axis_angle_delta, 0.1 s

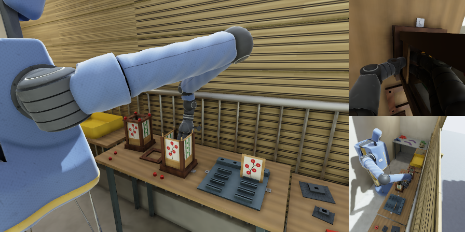R 666 -92 64, -30 -7 -95, -93 -19 31, 0, tips 0 -12 176, 15 10 179, -15 11 178. Base. Camera -55 -762 595, 67 68 -31, 70 -71 -4

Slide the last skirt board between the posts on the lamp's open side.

position: -0.1 0.0 -0.5; rotation: -1.00 0.03 0.01 0.4; thumb: 0.0 1.3 -0.6; index: 0.0 -1.2 -0.5; middle: 0.0 -1.1 -0.5
base: 0.0 0.0 0.0
